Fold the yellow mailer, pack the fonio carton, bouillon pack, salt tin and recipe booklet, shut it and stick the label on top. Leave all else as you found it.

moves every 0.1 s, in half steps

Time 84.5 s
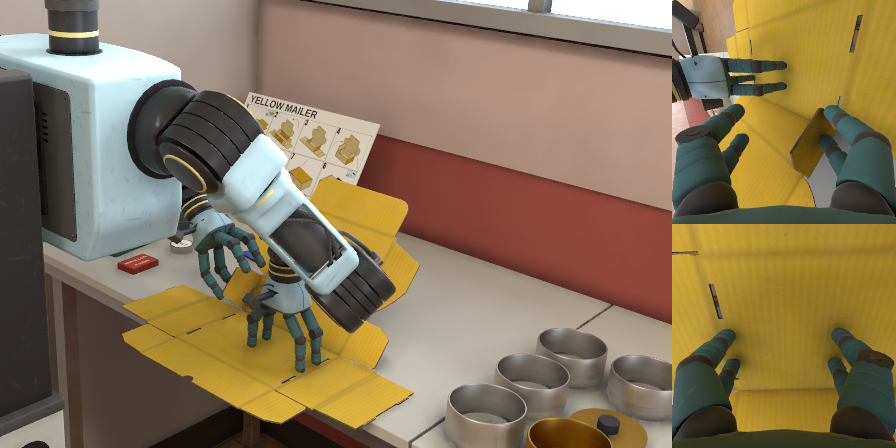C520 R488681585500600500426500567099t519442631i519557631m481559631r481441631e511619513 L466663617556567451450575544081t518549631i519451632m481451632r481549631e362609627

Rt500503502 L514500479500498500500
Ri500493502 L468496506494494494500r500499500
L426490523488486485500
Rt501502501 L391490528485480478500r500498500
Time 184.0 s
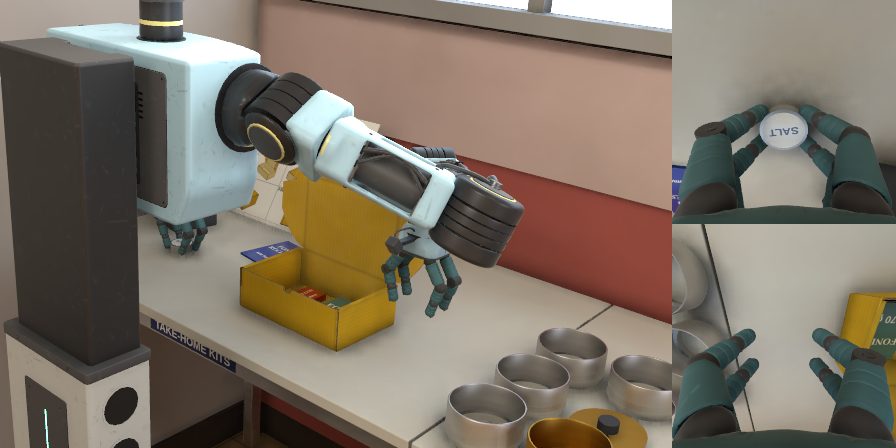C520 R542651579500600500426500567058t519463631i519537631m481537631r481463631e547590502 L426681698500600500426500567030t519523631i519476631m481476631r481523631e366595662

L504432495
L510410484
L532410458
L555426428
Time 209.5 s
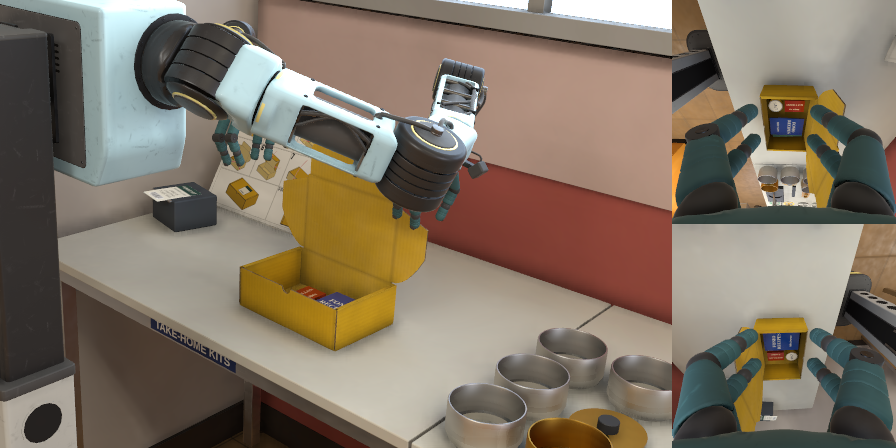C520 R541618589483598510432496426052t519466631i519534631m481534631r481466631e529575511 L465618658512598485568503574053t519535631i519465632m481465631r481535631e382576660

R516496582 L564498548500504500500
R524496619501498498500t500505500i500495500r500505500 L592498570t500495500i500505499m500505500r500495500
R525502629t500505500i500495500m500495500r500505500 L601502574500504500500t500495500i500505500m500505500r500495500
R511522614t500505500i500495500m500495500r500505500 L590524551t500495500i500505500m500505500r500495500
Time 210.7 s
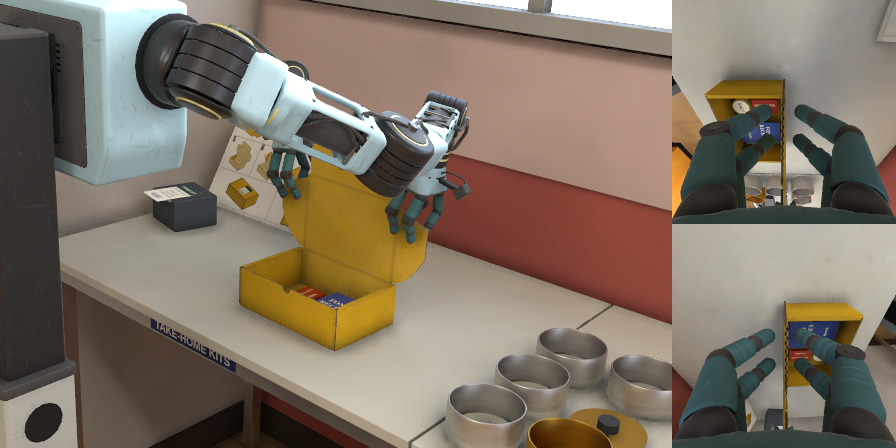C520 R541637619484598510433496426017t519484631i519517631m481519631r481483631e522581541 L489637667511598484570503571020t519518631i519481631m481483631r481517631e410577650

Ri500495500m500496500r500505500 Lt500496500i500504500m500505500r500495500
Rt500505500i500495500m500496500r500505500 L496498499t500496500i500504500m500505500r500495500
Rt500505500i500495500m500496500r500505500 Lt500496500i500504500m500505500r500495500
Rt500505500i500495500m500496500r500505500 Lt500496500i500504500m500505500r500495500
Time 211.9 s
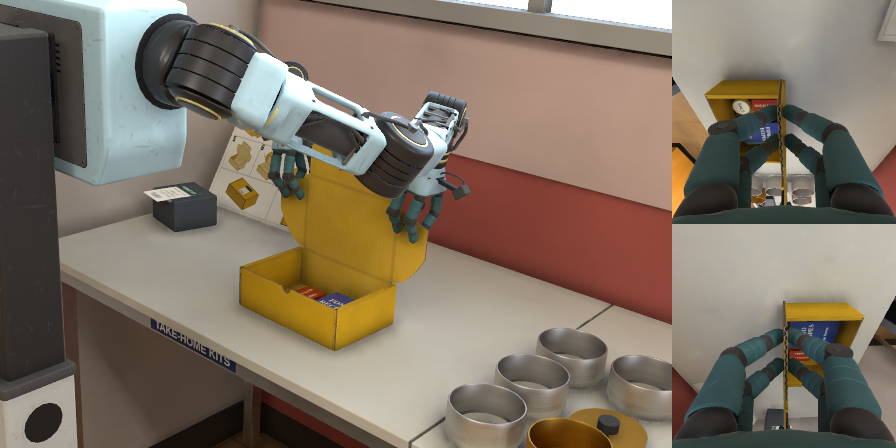C520 R541637619484598510433497426000t519494631i519508631m481509630r481494631e522581541 L489637667512598484570503571000t519505630i519489630m481492631r481507631e409578650

Rt500509496 Li500510496
Li500507497
hold
R495496496500510500500 L497496497500490500500m500514494
R492496493500528500500 L494496492502472501500
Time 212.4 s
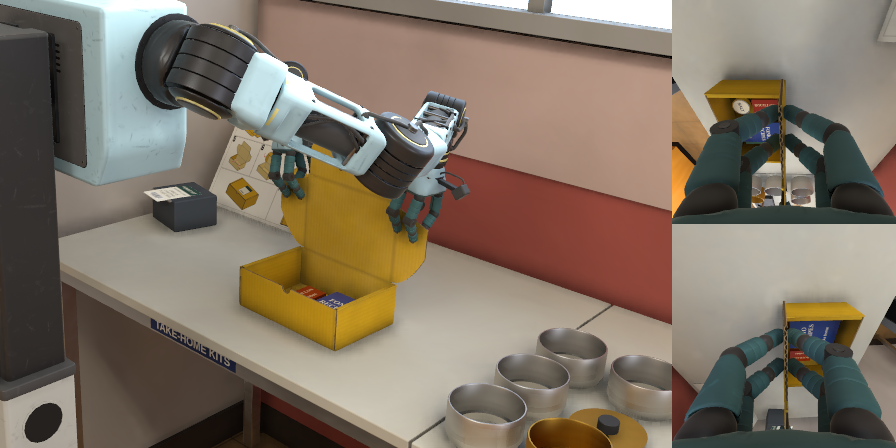C520 R541637619484598510431497427000t519494631i519508631m481509630r481494631e522581541 L489637666512598485568503573000t519505629i519490630m481492631r481506631e409578650

R486496491501544498500 L492496487502454501500
R485498488501554498500 L489498483502444501500e473510510
R482498490501558498500 L488498481502440501500
R480498491500560500500 L490498482500440500500
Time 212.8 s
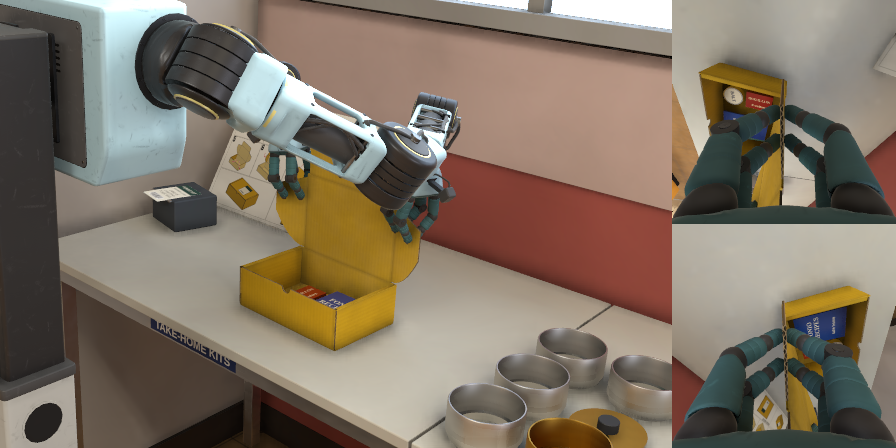C520 R539637617489598514413498450000t519494631i519508631m481509630r481495630e523583536 L487637665516598490544502590000t519506630i519491629m481492631r481506631e404580652

R480498491501562498500 L491498482500438500500
R479498493501562498500 L494498481500438500500
R479498495501562498500 L495498479502438501500
R479498495503562499500 L495498477503438499500
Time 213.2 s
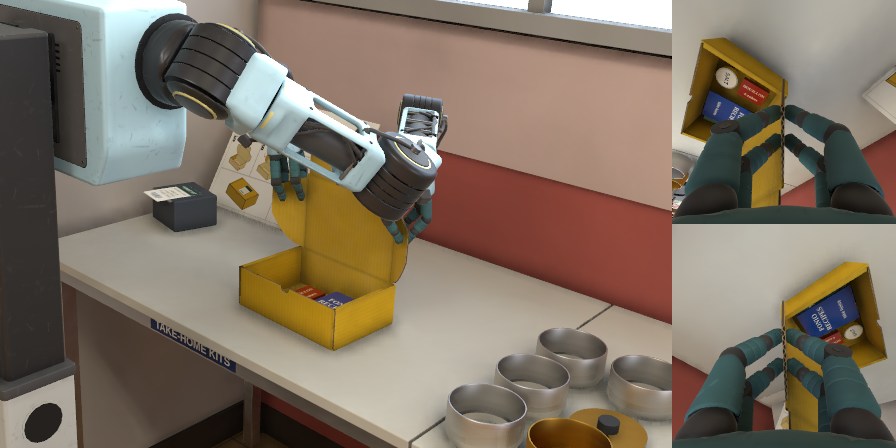C520 R536637616496598517402499482000t519494631i519508631m481509630r481495630e523586532 L486637662518598497511501599000t519506630i519491629m481492631r481506631e401582653

R476498496503562499500 L495498477503438497500
R476500496505562498500 L496500475503438497500
R475500498506560496500e495510490 L496500475504440495500
R475500498506560496500 L498500476504440495500
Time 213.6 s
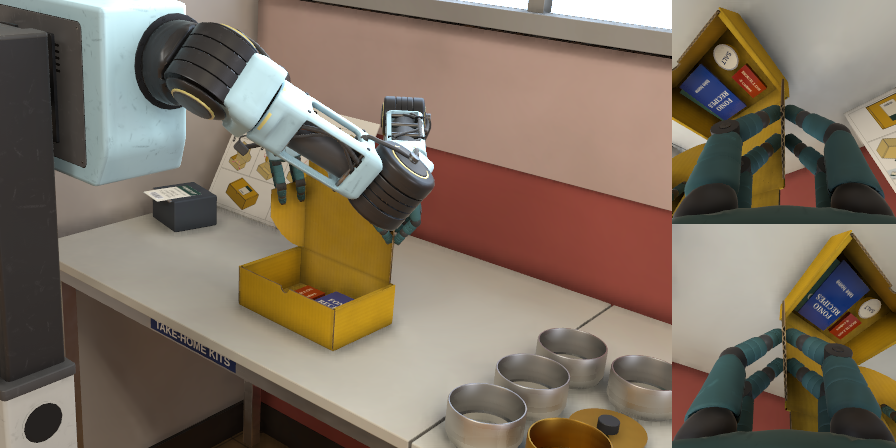C520 R533637616504598520401501515000t519494631i519508631m481509630r481494631e522588529 L486637659520598505478499597000t519506630i519491629m481493631r481507631e399584652

R475500498508560496500 L498500474505440493500
R473502497510560497500 L498502474505440491500
R473502497512560496500 L497502473506440489500
R472504496513560494500 L497502473507440487500
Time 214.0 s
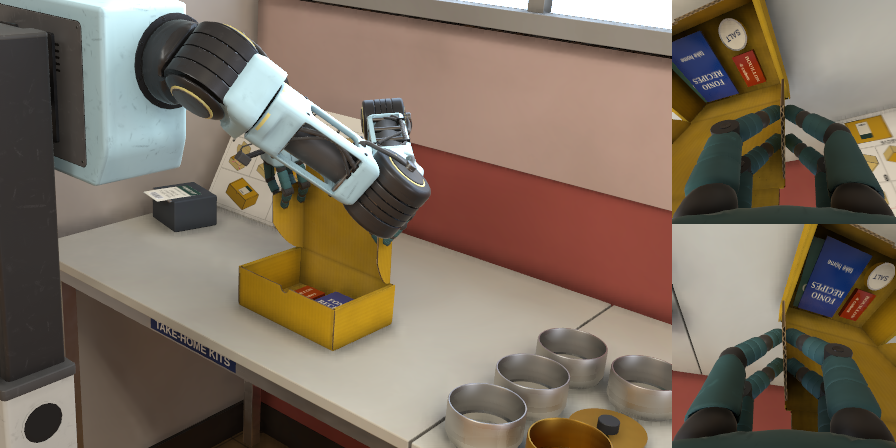C520 R531637615511597521410501543000t519494631i519508631m481509630r481494631e521591527 L486637656521597513450498587000t519506630i519491629m481493631r481507631e398587650

R470506494518556491500 L495504471508442484500
R466510488524552487500 L490508467512446479500
R464516481532544481500 L483516462521456471500
R461524473539532473500 L476522460530468464500
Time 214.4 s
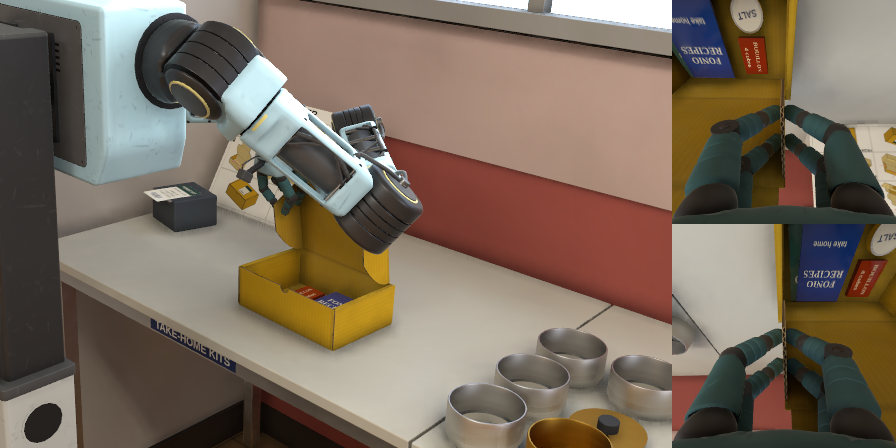C520 R526639613527592528428499570000t518494631i519508631m481509630r481494631e518595523 L485639651526592529425500566000t519506630i519491629m481493631r481507631e395592648

R459532467544520466500 L468530457535480459500e443536488
R460538463545510463500 L466536458540490457500t500495499i500505498m500514493
R464544464545504461500 L465542460542496458500
R467548467546500459500 L468548463542500458500
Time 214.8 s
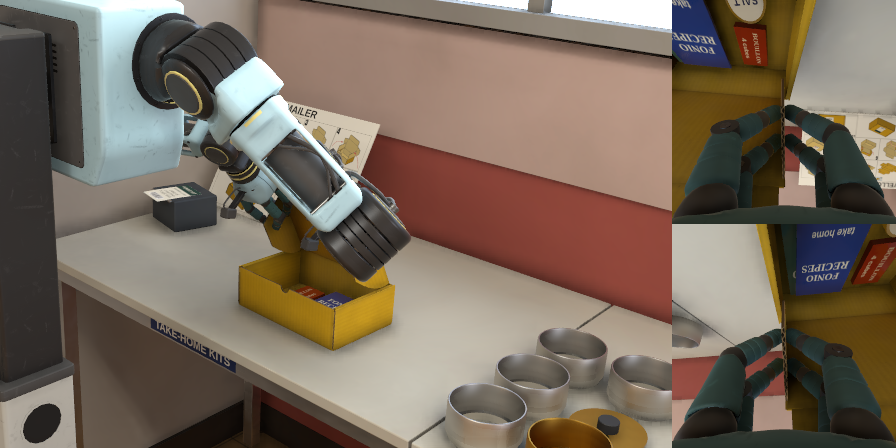C520 R520644608546575546433496574000t518494631i519508631m481509630r481495630e514599510 L480644646543575550421504562000t519506630i519491629m481493631r481507631e386598646

R470554470546498459500 L471552467544500458500
R472556471546498459500 L473554469544500458500
R473558474545498456500 L476556471544500458500
R474560476545500456500 L478558473544500458500
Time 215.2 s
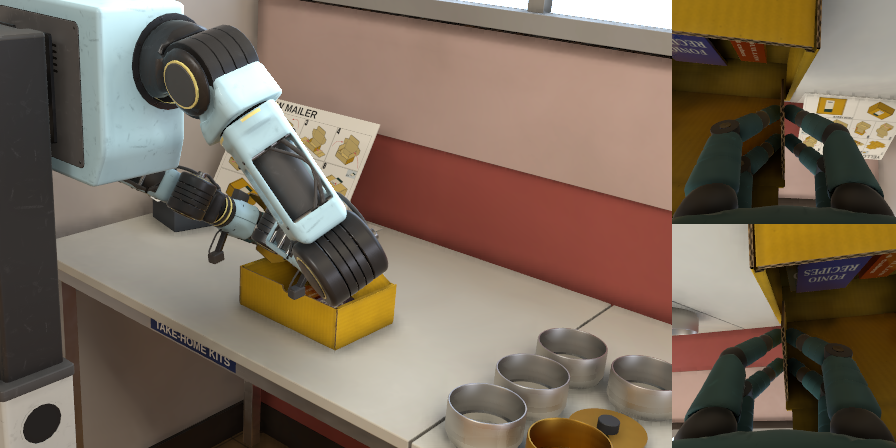C520 R517652604561549562431493572000t518494631i519508631m481509630r481495630e507603500 L476653642557549566422506563000t519506630i519491629m481493631r481507631e379604640

R477552481538498464500 L483550477538502464500
R481534487525498477500 L488532485525502477500
R491508495506498494500 L496506494506502494500
R500484500487498508500 L501482503490502511500
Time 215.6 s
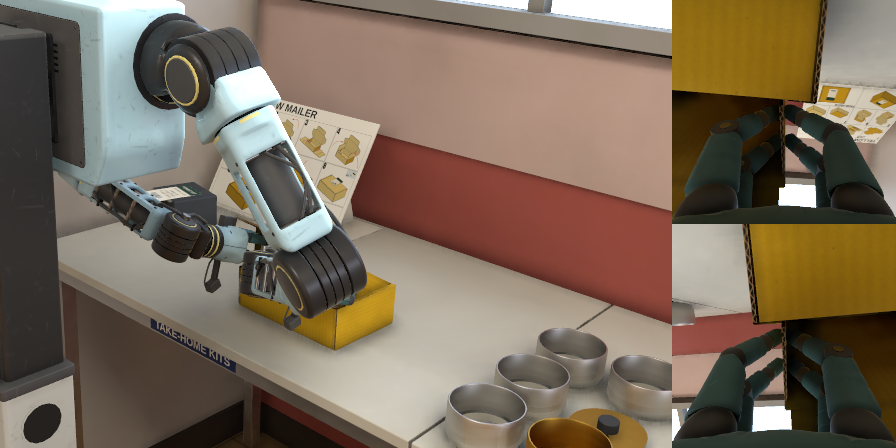C520 R515657603565534568430493571000t518494631i519508631m481509630r481494631e500607499 L475657640562534570424507564000t519506630i519491629m481493631r481507631e378608634

R506466506472496520500 L507464511478504526500e500474536
R511456510464494524500 L510454514473506535500
R514454513462492525500 L513452517472508537500
R516456516462490525500 L514454520472508537500
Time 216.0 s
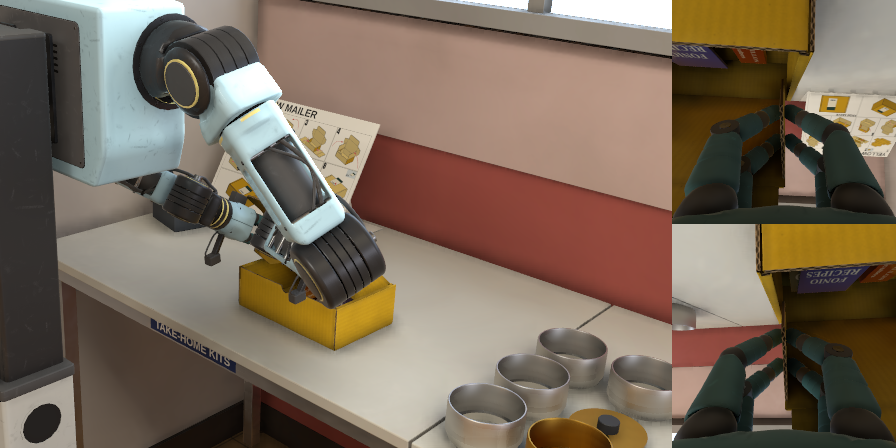C520 R517651604558554561429497570000t518494631i519508631m481509630r481495630e506604499 L476651642557554562425503566000t519506630i519491629m481493631r481507631e378604640

R512464513467492520500i500487495 L513462517479508531500
R507476509 L509474510486506521500
hold
hold
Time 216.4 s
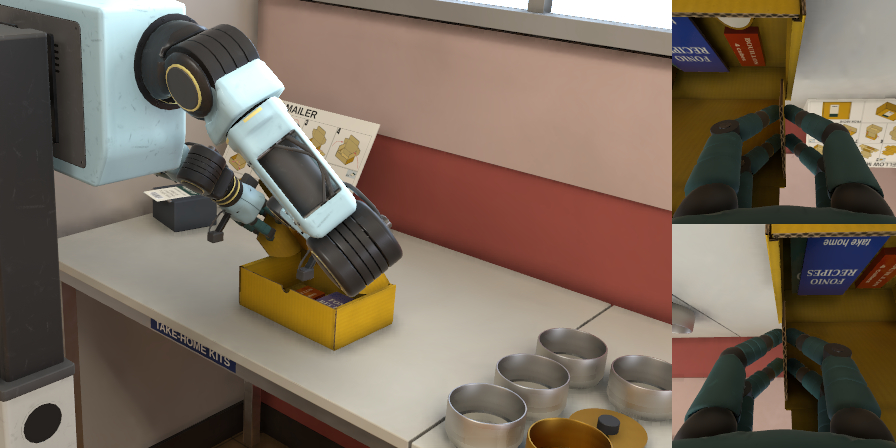C520 R519647606552565556427500568000t518494631i519508631m481509630r481494631e511601502 L477648644552565556426500568000t519506630i519491629m481493631r481507631e380601644

hold
R496498499500500500500
hold
hold
Rt500507497i500490495m500493497r500508496 Lt500497498i500505498m500511495r500490496
